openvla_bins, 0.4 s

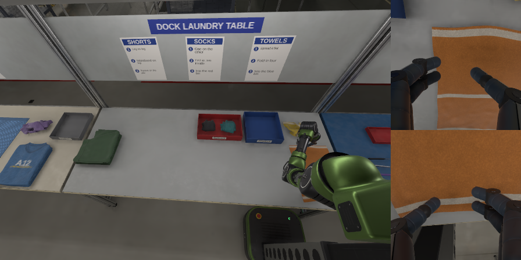R 853 383 1114, 5 55 83, 99 4 -9, 45, tips 0 -31 145, 12 31 146, -12 30 146. L 781 110 1256, 5 56 83, 100 4 -9, 42, tips 0 30 145, 12 -30 147, -12 -29 146. Base. Camera 1248, -5 -55 -83

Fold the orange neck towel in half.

127 137 140 128 128 128 91 128 128 128 128 128 128 128 128 128 167 139 145 129 126 127 90 128 128 128 128 128 128 128 128 128 128 128 128
